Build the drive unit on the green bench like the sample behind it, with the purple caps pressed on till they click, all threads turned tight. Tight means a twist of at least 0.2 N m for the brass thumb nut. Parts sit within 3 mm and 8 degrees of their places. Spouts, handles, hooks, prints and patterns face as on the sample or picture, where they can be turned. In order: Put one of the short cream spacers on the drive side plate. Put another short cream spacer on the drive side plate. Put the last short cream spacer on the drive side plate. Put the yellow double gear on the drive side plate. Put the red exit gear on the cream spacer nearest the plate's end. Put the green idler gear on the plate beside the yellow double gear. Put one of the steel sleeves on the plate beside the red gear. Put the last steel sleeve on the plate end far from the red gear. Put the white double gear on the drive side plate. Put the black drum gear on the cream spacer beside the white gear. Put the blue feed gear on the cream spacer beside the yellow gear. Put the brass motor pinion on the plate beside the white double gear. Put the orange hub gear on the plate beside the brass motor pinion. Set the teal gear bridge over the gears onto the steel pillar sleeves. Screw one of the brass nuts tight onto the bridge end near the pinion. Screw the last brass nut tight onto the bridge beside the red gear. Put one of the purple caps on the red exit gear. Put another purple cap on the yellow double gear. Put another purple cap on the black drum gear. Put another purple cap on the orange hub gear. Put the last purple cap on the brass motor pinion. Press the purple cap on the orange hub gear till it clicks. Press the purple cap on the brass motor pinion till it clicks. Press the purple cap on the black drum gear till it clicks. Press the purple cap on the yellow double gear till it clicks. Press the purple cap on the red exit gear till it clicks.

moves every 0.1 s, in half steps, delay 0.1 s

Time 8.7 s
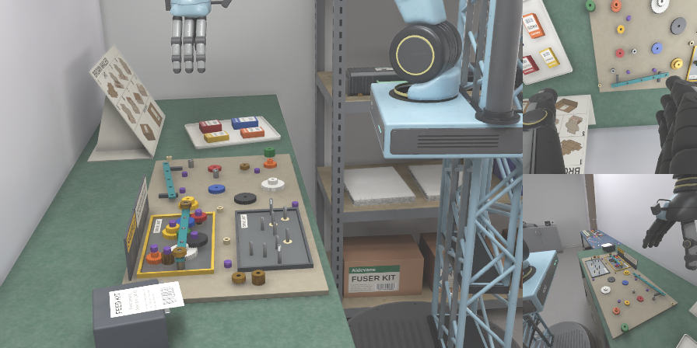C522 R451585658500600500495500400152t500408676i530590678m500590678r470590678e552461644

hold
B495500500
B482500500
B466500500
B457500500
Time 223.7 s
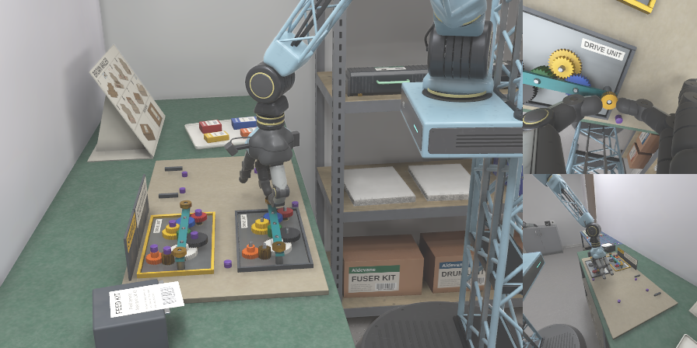C522 R499649574498600508474491596018t500478658i530610669m500519660r470606671e571494538

R502500500500590500500e511550453
R502502500500590500500
R502502500500592500500
R500502500500594502500e500542470
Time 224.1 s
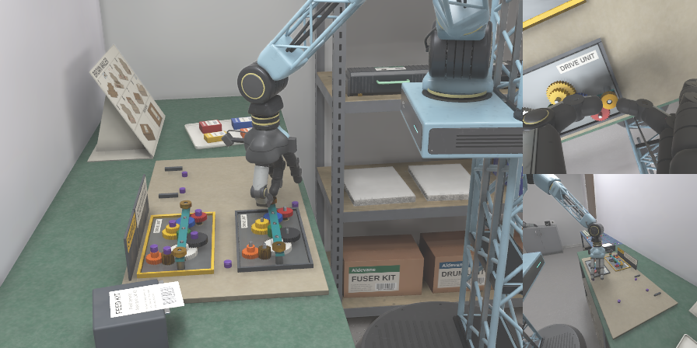C522 R499649574504600508540491591018t500478658i530611668m500519660r470606671e574504528

R500502500500596502500i500503498
R500500500500596500500e498538474
R500502500500594500500
R500500500500582500500
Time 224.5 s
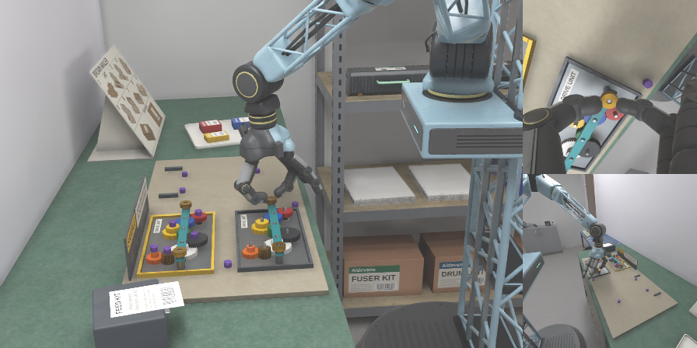C522 R499649574508600504590492543018t500478658i530612667m500519660r470606671e574512523

R502500500500566500500e497520490
R500502502500540500500
hold
hold
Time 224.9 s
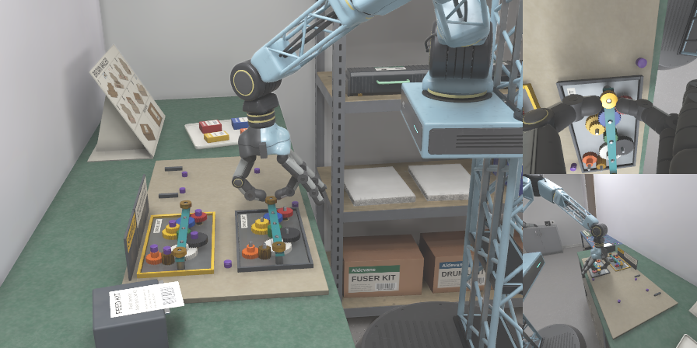C522 R499649574509600500600491497018t500477658i530613666m500518660r470606671e573517520

R500500502500496500500m500496498
R500500502500492500500t500501500m500498499
R500500502500488500500t500499500m500501500
R500500502500484500500
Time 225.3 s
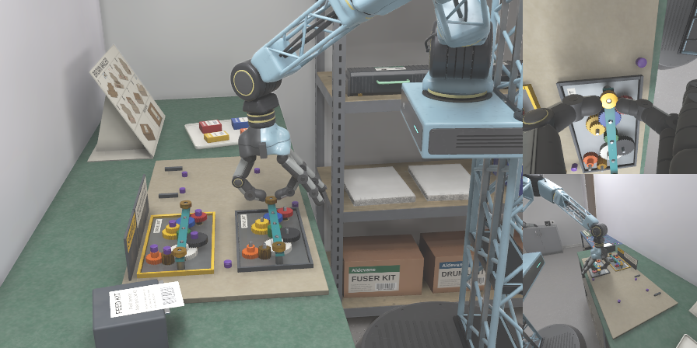C522 R499649574509600500600491498018t500477658i530613666m500518660r470606671e573516520

R500500500500472500500t500498500m500501500
R500500500500454500500t500497500i500504497m500504500r500507496e502490506
R500500500500432498500t500494500i500507494m500507500r500513491
R500500500500416498500t500496500i500506495r500514490e503474516
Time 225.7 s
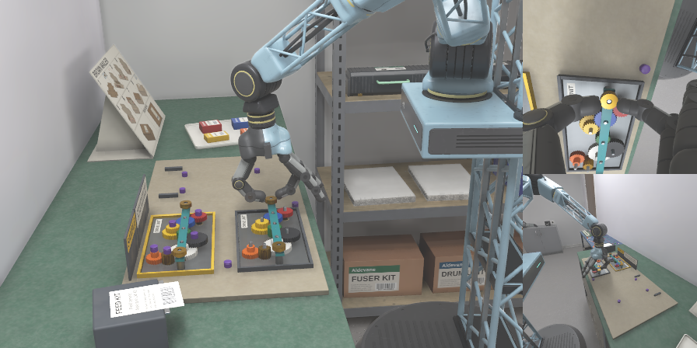C522 R499649574508600502598492520021t500475658i530614666m500520660r470607670e573515521

R500502500500408500500i500505496r500511491
R502502500498408502500i500508493m500502500r500507494e503464524
R502504500498410502500i500505496r500504496
R500506502498412502500i500505496r500503498
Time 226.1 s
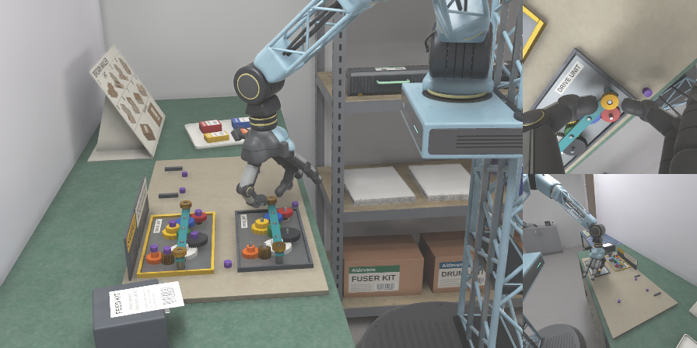C522 R499649574505600506566492575031t500472658i530620661m500526660r470622659e573508526

R500506502498420500500e486464535
R500504502498436500500
R500504500498456500500i500502498
R500502500498480500500
